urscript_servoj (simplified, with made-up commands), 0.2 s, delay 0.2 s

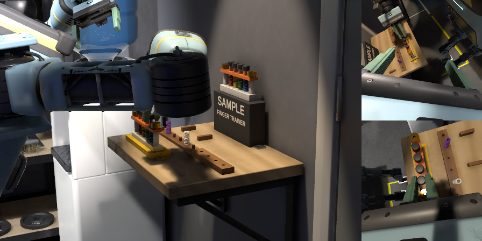R joints 124 49 -90 127 -75 56 -17, 398 -64 90, -2 60 -80, 100 4 0, 16. L joints 95 63 -28 123 -43 87 -61, 341 198 260, -16 -77 -61, -80 47 -38, 110. Torso joints 378. Camera -46 -1386 443, 35 90 -25, 93 -37 -2
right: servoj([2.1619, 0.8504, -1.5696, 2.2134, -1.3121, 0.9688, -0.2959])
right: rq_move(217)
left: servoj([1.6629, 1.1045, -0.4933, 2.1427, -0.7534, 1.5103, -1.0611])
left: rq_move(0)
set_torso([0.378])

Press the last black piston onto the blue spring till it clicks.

right: servoj([2.1409, 0.8507, -1.5814, 2.2138, -1.3369, 0.9561, -0.2998])
right: rq_move(254)
left: servoj([1.6629, 1.1029, -0.4946, 2.1400, -0.7546, 1.5115, -1.0622])
